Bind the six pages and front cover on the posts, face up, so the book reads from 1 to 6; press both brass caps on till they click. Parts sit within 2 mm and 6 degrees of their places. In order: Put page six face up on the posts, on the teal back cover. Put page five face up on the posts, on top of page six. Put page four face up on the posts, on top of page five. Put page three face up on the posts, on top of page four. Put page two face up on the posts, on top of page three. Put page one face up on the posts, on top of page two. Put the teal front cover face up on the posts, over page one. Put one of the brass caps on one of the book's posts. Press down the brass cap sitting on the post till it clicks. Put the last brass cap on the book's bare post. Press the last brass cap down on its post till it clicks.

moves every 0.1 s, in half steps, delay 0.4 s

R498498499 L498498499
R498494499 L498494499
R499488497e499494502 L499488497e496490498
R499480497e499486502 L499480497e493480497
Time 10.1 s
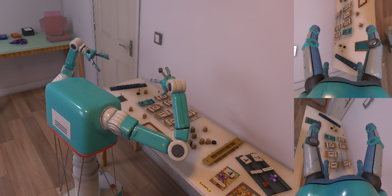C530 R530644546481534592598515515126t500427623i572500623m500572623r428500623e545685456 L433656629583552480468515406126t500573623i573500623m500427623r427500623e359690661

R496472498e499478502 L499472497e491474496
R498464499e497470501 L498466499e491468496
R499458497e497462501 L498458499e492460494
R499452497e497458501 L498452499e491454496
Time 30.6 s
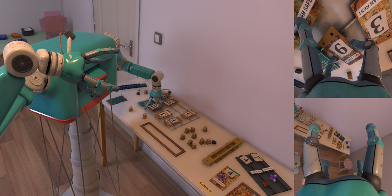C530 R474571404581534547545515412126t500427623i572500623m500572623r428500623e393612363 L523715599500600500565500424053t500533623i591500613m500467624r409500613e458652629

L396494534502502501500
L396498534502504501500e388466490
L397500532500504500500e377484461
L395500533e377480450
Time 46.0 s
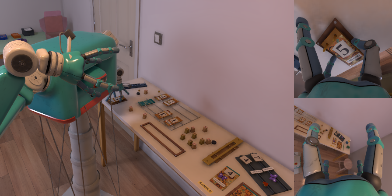C530 R474571404581534547545515412126t500427623i572500623m500572623r428500623e393612363 L456720627499600502560503420060t500537624i591500613m500463624r409500613e398654587

L500472500i503500497r499500500
L504458502i503500497
L510448502r499500500
L533452504497500501500
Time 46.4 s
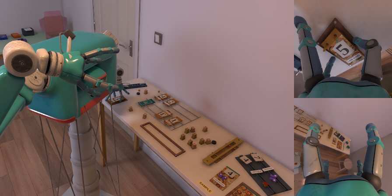C530 R474571404581534547545515412126t500427623i572500623m500572623r428500623e393612363 L456720627499600502560503420066t500540623i593500612m500460624r405500609e398654587

L568466509496500500500
L591480513496502498500
L600488513
L600494513
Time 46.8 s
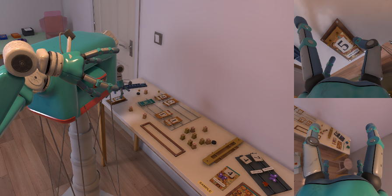C530 R474571404581534547545515412126t500427623i572500623m500572623r428500623e393612363 L457712627499600503560503420066t500540623i592500612m500460624r404500608e397653589

L600496513500502500500
L602496514
L600498513
L600498513
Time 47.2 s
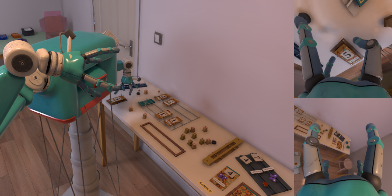C530 R474571404581534547545515412126t500427623i572500623m500572623r428500623e393612363 L475708629499600500559500419066t500540623i592500612m500460624r404500609e410659601

L600496513500502500500
L600500513
L600506513499502497500
L595512513e588490514
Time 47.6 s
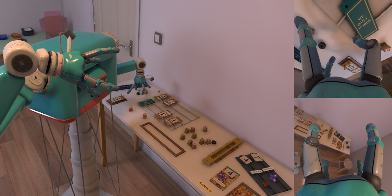C530 R474571404581534547545515412126t500427623i572500623m500572623r428500623e393612363 L498708632499600500559500419066t500540623i592500612m500460624r404500609e431664610

L587518511
L570520510
L549518507
L527510504
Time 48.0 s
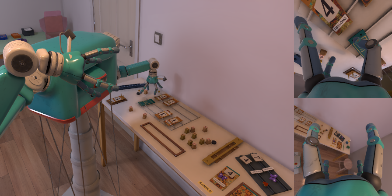C530 R474571404581534547545515412126t500427623i572500623m500572623r428500623e393612363 L520708635499600499557500418066t500540623i592500612m500460624r404500609e452665615

hold
L500498500
hold
L500498500500502500500
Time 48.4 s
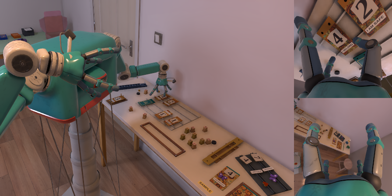C530 R474571404581534547545515412126t500427623i572500623m500572623r428500623e393612363 L536713637500600499557500418066t500540623i592500612m500460624r404500609e468662616

hold
L499498502500500500500
L497502501t500497499m500505499
L497510503t500491498i502500498m500512497r501500501
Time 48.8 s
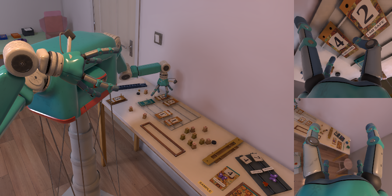C530 R474571404581534547545515412126t500427623i572500623m500572623r428500623e393612363 L537714637500600500557500418066t500540623i592500612m500460624r404500609e469662615

L494520504t500496499i504500497m500506499r500500499
L494524504t500501500m500499500
L497522501
L500518500t500503501
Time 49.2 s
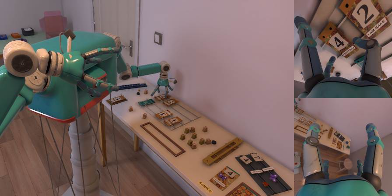C530 R474571404581534547545515412126t500427623i572500623m500572623r428500623e393612363 L537714637500600500556500417066t500540623i592500612m500461623r404500609e469662615

L500512500i503500497r498500498
Lr498500498
Lr498500498
L499498502r498500498
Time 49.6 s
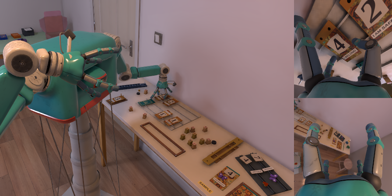C530 R474571404581534547545515412126t500427623i572500623m500572623r428500623e393612363 L536719638500600500556500417059t500537623i594500611m500465623r407500611e469663614

Li502500498r498500498
L500498500t500495500m500504501r495500496
hold
Lt500495500m500505500
Li502500498m500503499
Lt500497499i501500499m500504499r500500499
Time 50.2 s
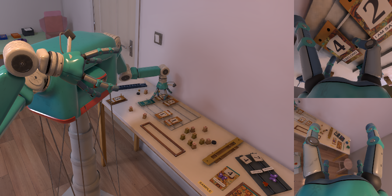C530 R474571404581534547545515412126t500427623i572500623m500572623r428500623e393612363 L536721638500600500556500417061t500538623i594500610m500463623r409500613e469663614

Lr501500501
Li500500499r502500502
hold
Lt500498500i501500499
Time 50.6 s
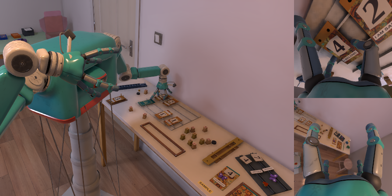C530 R474571404581534547545515412126t500427623i572500623m500572623r428500623e393612363 L536721638500600500556500417053t500533623i594500611m500467623r404500609e469663614

hold
hold
Le497496507
Le493488519
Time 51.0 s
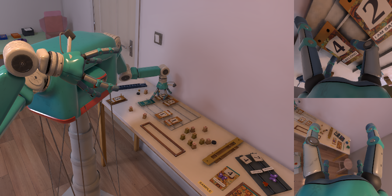C530 R474571404581534547545515412126t500427623i572500623m500572623r428500623e393612363 L536721638500600500556500417052t500533623i592500613m500467623r407500611e469663614

L499496502e493484525
L499488502e493484521
L500474500e493488515
L496458498
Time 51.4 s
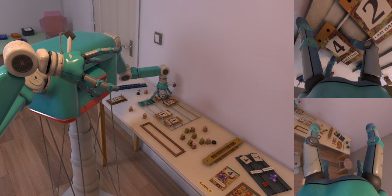C530 R474571404581534547545515412126t500427623i572500623m500572623r428500623e393612363 L536721638500600500556500417052t500533623i591500613m500467623r407500611e469663615

L492448498500502500500
L473452496
L441464489502498501500
L417476484
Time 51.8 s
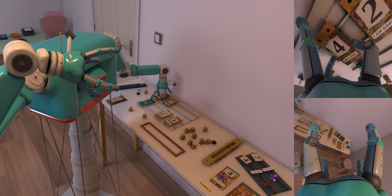C530 R474570404581534547545515412126t500427623i572500623m500572623r428500623e393612363 L536718638500600500556500417052t500533623i591500613m500467623r407500611e467660619

L407488482
L405494483
L405498483500498500500
L403500482
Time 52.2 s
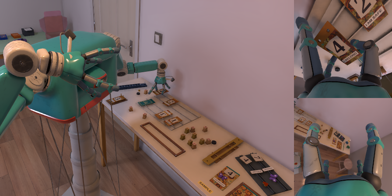C530 R474571404581534547545515412126t500427623i572500623m500572623r428500623e393612363 L530709637500600501556501417052t500533623i591500613m500467623r407500611e460659621

L404500480e404486478
L403500482
L405500483499498502500
L403500482
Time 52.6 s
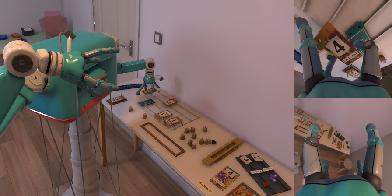C530 R474571404581534547545515412126t500427623i572500623m500572623r428500623e393612363 L512707633500600501557501418052t500533623i591500613m500467623r407500611e439660619

L404500480500498500500e414480443
L403502482
L403504482499498502500
L407508482e433470430
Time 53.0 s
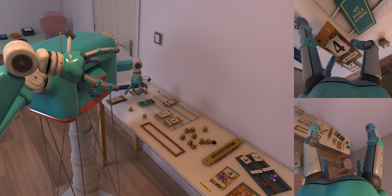C530 R474571404581534547545515412126t500427623i572500623m500572623r428500623e393612363 L490707629500600501558501418052t500533623i591500613m500467623r407500611e417656612

L413512484497498501500e450486413
L432512486e468494421
L452510489e476486456
L471506496e482482487
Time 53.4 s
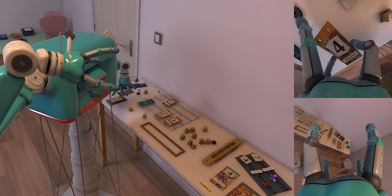C530 R474571404581534547545515412126t500427623i572500623m500572623r428500623e393612363 L466708624500600501559501420052t500533623i591500613m500467623r407500611e399650599

L487502499e491488500
hold
hold
hold
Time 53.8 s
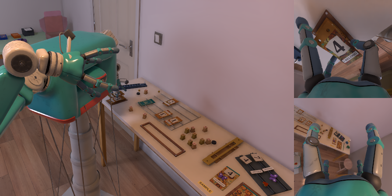C530 R474571404581534547545515412126t500427623i572500623m500572623r428500623e393612363 L451710621500600500560500420052t500533623i591500613m500467623r407500611e390647584

hold
L509502509501498498500e511516496
L517508516e520530494
L517510516499498497500e521526498
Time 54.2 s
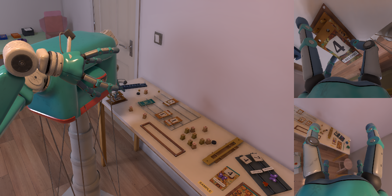C530 R474571404581534547545515412126t500427623i572500623m500572623r428500623e393612363 L449711621499600500560500420052t500533623i591500613m500467623r407500611e389645584

L512512512
L507512508501500498500
L503512503501500498500
L500512500
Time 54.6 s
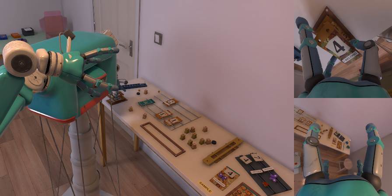C530 R474571404581534547545515412126t500427623i572500623m500572623r428500623e393612363 L451712622500600500561500421052t500533623i591500613m500467623r407500611e391649584

L498514499
L500518500
L500518500
L500512500
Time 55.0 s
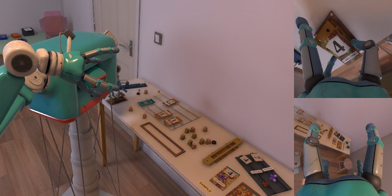C530 R474571404581534547545515412126t500427623i572500623m500572623r428500623e393612363 L453715624502600500561499421052t500533623i591500613m500467623r407500611e394651584

hold
hold
hold
L500486500
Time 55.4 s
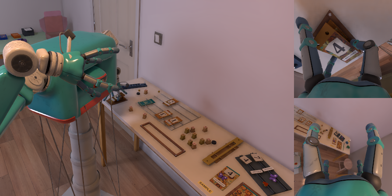C530 R474571404581534547545515412126t500427623i572500623m500572623r428500623e393612363 L453719624502600500561499421052t500533623i591500613m500467623r407500611e394652584

L500476500
L498472499
L498472499
L500474500
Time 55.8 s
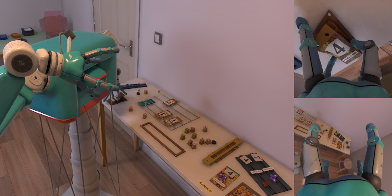C530 R474571404581534547545515412126t500427623i572500623m500572623r428500623e393612363 L453720624502600500561499421052t500533623i591500613m500467623r407500611e395652584

L500476500
L500484500
hold
hold
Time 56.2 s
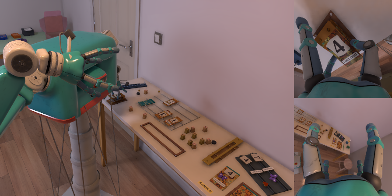C530 R474571404581534547545515412126t500427623i572500623m500572623r428500623e393612363 L453714624502600500561499421052t500533623i591500613m500467623r407500611e393651584

hold
L502506501
L502514501
L502514501
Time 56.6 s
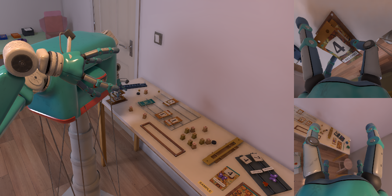C530 R474571404581534547545515412126t500427623i572500623m500572623r428500623e393612363 L453711624502600500561499421052t500533623i591500613m500467623r407500611e393650584

L499512502
L500510500
L500510500
L500510500
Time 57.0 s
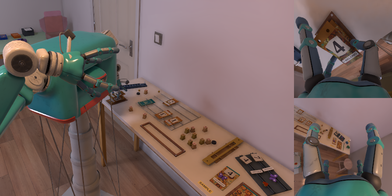C530 R474571404581534547545515412126t500427623i572500623m500572623r428500623e393612363 L453713624502600500561499421052t500533623i591500613m500467623r407500611e393650584

L500512500
L500514500
L500516500
L500510500
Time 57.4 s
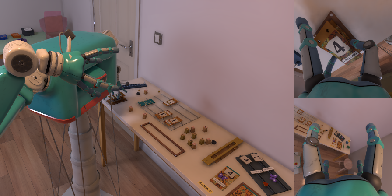C530 R474571404581534547545515412126t500427623i572500623m500572623r428500623e393612363 L453716624502600500561499421052t500533623i591500613m500467623r407500611e394651584

hold
hold
Li502500499m500502500
Lt500499500i501500500m500501500
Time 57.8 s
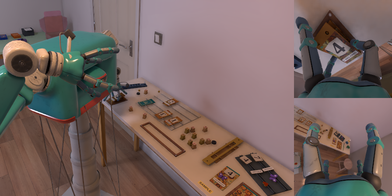C530 R474571404581534547545515412126t500427623i572500623m500572623r428500623e393612363 L453719624502600500561499421052t500533623i591500613m500467623r407500611e395652584

Lt500501500m500499500
Lt500502500m500498500
Lt500504500m500496500
Lt500505500m500496500
